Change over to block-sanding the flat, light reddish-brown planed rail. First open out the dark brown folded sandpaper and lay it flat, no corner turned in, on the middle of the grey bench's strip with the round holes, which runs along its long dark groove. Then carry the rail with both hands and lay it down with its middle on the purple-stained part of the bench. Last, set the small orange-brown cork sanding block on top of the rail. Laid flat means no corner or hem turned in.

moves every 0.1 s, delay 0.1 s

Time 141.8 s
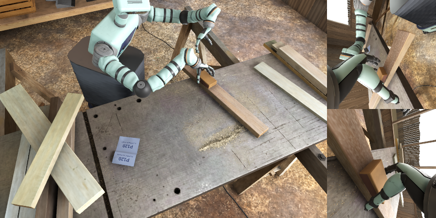C555 R557738469526587458582503557081t513488603i517592603m504595603e470714430 L558722516528588462581500559081t512516601i518406601m503406603e533720595

R500498501
hold
R500498501
R500498501
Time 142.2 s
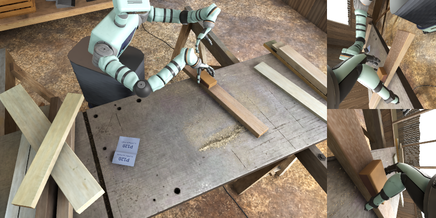C555 R557738469526587458582503557081t513488603i517591603m504592604e470714431 L558722516528588462581500559081t512516601i518406601m503406603e533720595

R501498502
R501498502
R501498502
hold
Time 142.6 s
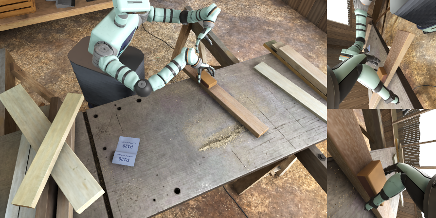C555 R558738470526587458582503557081t513488603i517591603m504592604e471714432 L558722516528588462581500559081t512516601i518406601m503406603e533720595

R500499501
R501499502
R501498502
R501497501
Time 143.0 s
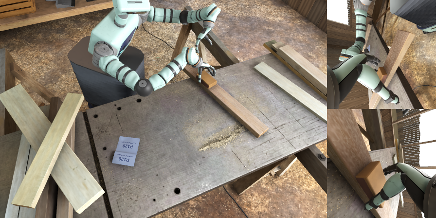C555 R559738470526587458582503557081t513488603i517591603m504592604e471714432 L558722516528588462581499559081t512516601i518406601m503406603e533720595

R500497501
R499494501
R499488501
R499479500
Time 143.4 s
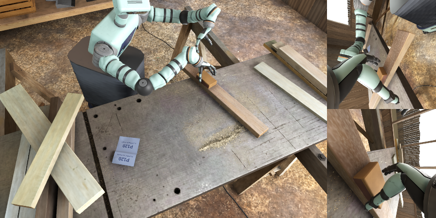C555 R560737471526587458582503557081t513488603i517591603m504592604e472713433 L558722516528588462581500559081t512516601i518406601m503406603e533720595

R497470499
R491466494
R482466487
R473472481
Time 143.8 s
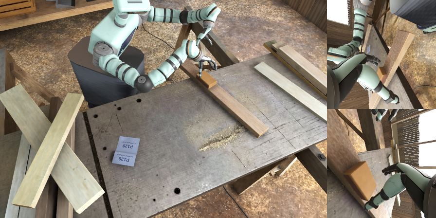C555 R557724469526587458582503557081t513488603i517591603m504592604e472707432 L558722516528588462581500559081t512516601i518406601m503406603e533720595

R467479476
R465484473
R464485473
R466486475
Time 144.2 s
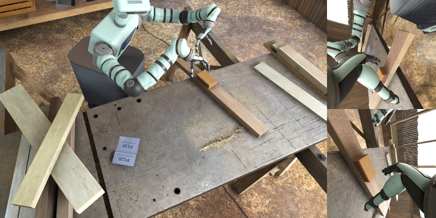C555 R543716458527587458582503557081t513488603i517591603m504592604e461702422 L558722516528588462581500559081t512516601i518406601m503406603e533720595

R469487478
R475490482
R482493487
R489495493
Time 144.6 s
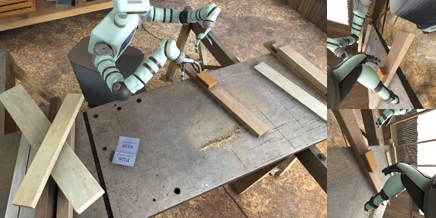C555 R530711449526587458582503557081t513488603i517591603m504592604e446699413 L558722516528588462581499559081t512516601i518406601m503406603e533720595

hold
hold
R499498500
hold
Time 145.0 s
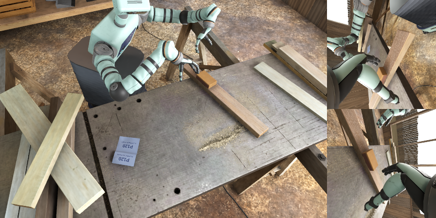C555 R529710448526587458582503557081t513488603i517591603m504592604e445698413 L558722516528588462581500559081t512516601i518406601m503406603e533720595

hold
hold
hold
hold
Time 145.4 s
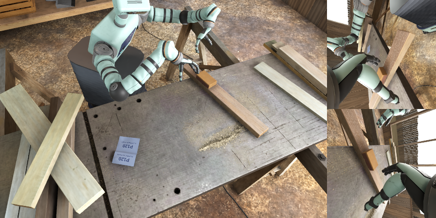C555 R529710448526587458582503557081t513488603i517591603m504592604e445698413 L558722516528588462581499559081t512516601i518406601m503406603e533720595

hold
hold
hold
hold
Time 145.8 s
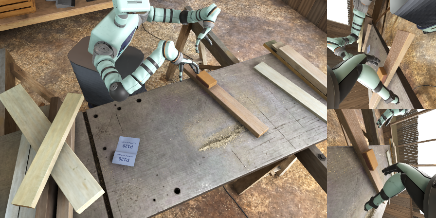C555 R529710448526587458582503557081t513488603i517591603m504592604e445698413 L558722516528588462581499559081t512516601i518406601m503406603e533720595

done
